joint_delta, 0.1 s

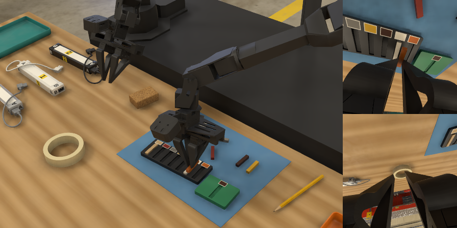R joints 49 4 119 -41 35 72, 398 -202 125, 58 9 -81, -12 99 2, 20. L joints 51 38 77 -16 63 65, 424 101 40, 23 11 -97, -12 99 9, 7. Camera 952 643 790, -52 -58 -63, -70 71 -7

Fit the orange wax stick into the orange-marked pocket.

R500500500500500500499 L500479515501497498498
